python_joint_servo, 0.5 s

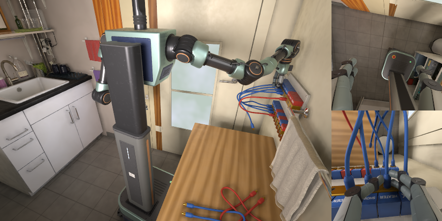R joints 38 60 62 48 -106 -35, 471 -678 1122, 7 -2 -100, 98 16 7, 9, tips 0 -13 143, 12 12 146, -12 14 146. L joints -27 6 121 5 -95 107, 273 254 838, 0 0 -100, 25 -97 0, 126, tips 0 75 145, 12 -74 147, -12 -74 147. Torso joints 825. Base. Camera -683 -547 1523, 75 42 -51, 48 -88 -2
right.servo_j([0.655, 1.055, 1.074, 0.841, -1.851, -0.619])
right.gripper.move(0.009)
right.move_thumb(0.000, -0.013, 0.143)
right.move_index(0.012, 0.012, 0.146)
right.move_middle(-0.012, 0.014, 0.146)
left.servo_j([-0.463, 0.099, 2.119, 0.088, -1.650, 1.874])
left.gripper.move(0.126)
left.move_thumb(0.000, 0.075, 0.145)
left.move_index(0.012, -0.074, 0.147)
left.move_middle(-0.012, -0.074, 0.147)
torso.move(0.825)
base.move(0.000, 0.000, 0.000)

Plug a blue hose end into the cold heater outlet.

right.servo_j([0.651, 1.057, 1.083, 0.849, -1.857, -0.611])
right.gripper.move(0.000)
right.move_thumb(0.000, 0.018, 0.124)
right.move_index(0.012, -0.015, 0.132)
right.move_middle(-0.012, -0.012, 0.133)
left.servo_j([-0.463, 0.102, 2.119, 0.092, -1.649, 1.876])
